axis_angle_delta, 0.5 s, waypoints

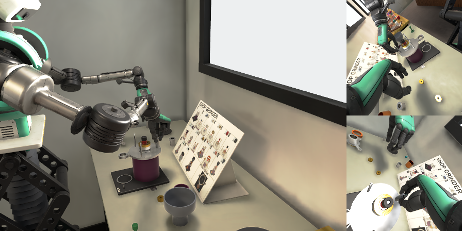R 480 1 172, 0 1 -100, 70 71 1, 9, tips 15 34 124, 23 58 125, 6 58 125, -10 43 56, -22 42 51. L 482 210 195, -1 0 -100, 1 100 0, 30, tips 15 -24 124, 24 -69 125, 6 -69 125, -10 -40 66, -21 -39 60. Base. Camera 172 -972 651, 34 87 -35, 93 -37 -2

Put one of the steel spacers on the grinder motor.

right position: 0.0 0.0 0.2; rotation: 0.01 -0.01 1.00 0.3; gripper: 1.5; thumb: 0.0 -0.4 0.0; index: 0.0 0.4 0.0; middle: 0.0 0.4 0.0; ring: 0.0 0.0 0.0; little: 0.1 -0.1 0.1
left position: -4.5 2.7 -1.0; rotation: 0.00 -0.01 -1.00 13.9; gripper: 2.8; thumb: 0.0 -0.1 0.0; index: 0.0 0.2 0.0; middle: 0.0 0.1 0.0; ring: 0.0 0.0 0.0; little: 0.0 0.0 0.0
base: 0.0 0.0 0.0
